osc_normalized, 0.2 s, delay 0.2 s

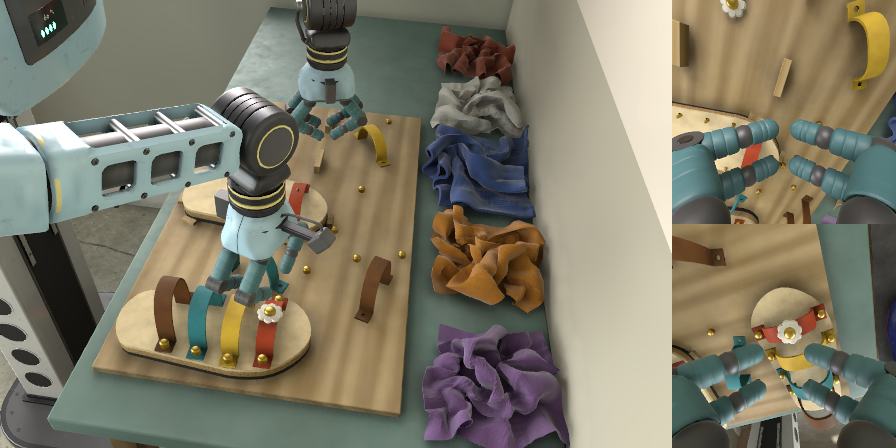R 437 -243 115, 0 -1 -100, -33 -94 1, 30, tips 19 -23 109, 19 23 109, -19 24 109, -19 -23 109. L 462 91 103, 1 0 -100, 96 29 1, 8, tips 18 12 109, 19 -12 109, -19 -12 109, -19 12 109. Base. Camera 569 -697 663, -7 72 -69, 99 14 4

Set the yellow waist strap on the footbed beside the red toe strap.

[0.000, 0.000, 0.000, 0.000, 0.000, 0.000, 0.45, 0.000, 0.000, 0.000, 0.000, 0.000, 0.000, 0.000, 0.000, 0.000, 0.000, 0.000, 0.000, 0.152, 0.219, -0.073, 0.001, 0.001, 0.143, 0.45, 0.000, 0.000, 0.000, 0.000, 0.000, 0.000, 0.000, 0.000, 0.000, 0.000, 0.000, 0.000, 0.000, 0.000, 0.000]
